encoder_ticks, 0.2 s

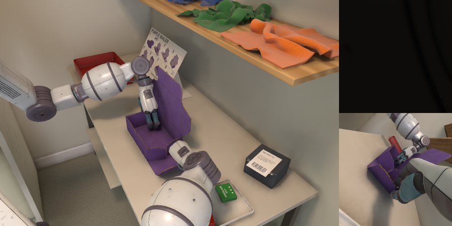R joints 40 43 -49 95 99 -41 -90, 636 -87 50, 41 34 -85, -12 94 32, 0, tips 22 46 153, 30 69 155, 6 65 154. L joints 31 20 -9 90 51 -99 -76, 624 240 29, 4 16 -99, 1 99 16, 50, tips 21 -23 153, 30 -93 154, 6 -93 154. Torso joints 549. Base. Camera 264 -706 779, 36 73 -58, 89 -45 -1
2506,2539,1485,3130,3177,1578,1027,0,22,46,153,30,69,155,6,65,154,2406,2279,1945,3074,2624,919,1182,50,21,-23,153,30,-93,154,6,-93,154,549,0,0,2048

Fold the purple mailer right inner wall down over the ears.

2510,2540,1482,3132,3170,1578,1035,0,25,73,142,29,52,147,7,56,149,2404,2280,1939,3072,2614,923,1179,52,21,-22,153,31,-96,155,6,-93,154,548,0,0,2048
